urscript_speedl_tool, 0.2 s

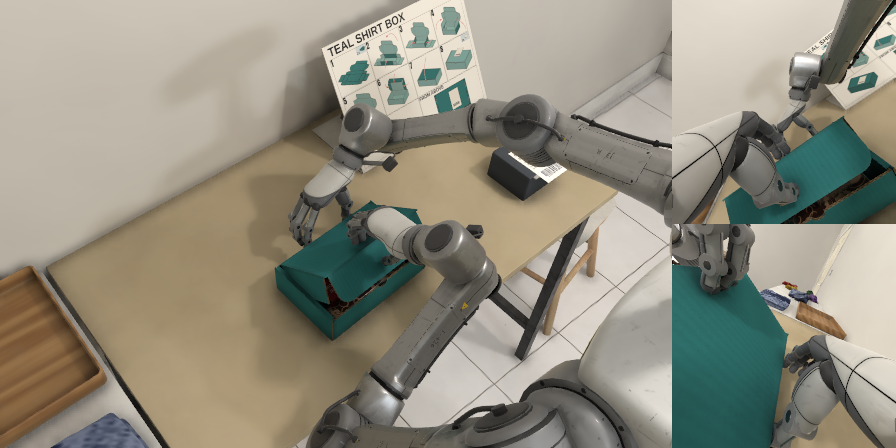R -12 1095 891, 1 97 -25, -82 -14 -56, 89, tips 10 -2 133, 25 103 136, 6 104 135, -11 104 131. L 83 991 775, -21 95 23, 64 31 -70, 44, tips 14 -21 134, 25 -81 136, 7 -81 135, -11 -83 131. Base. Camera 1148, 1 77 64, 100 -1 0

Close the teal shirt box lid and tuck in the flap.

speedl(in_tool([0.001, 0.002, 0.000, 0.00, 0.00, 0.00]), a=5) # right
rq_move(35) # right
set_thumb([0.000, 0.000, 0.000]) # right
set_index([0.000, 0.000, 0.000]) # right
set_middle([0.000, 0.000, 0.000]) # right
set_ring([0.000, 0.000, 0.000]) # right
speedl(in_tool([0.002, 0.004, 0.044, 0.67, 0.00, -0.04]), a=5) # left
rq_move(147) # left
set_thumb([0.000, 0.000, 0.000]) # left
set_index([0.004, -0.005, 0.001]) # left
set_middle([0.000, 0.000, 0.000]) # left
set_ring([0.000, 0.000, 0.000]) # left
set_base([0.000, 0.000, 0.00])
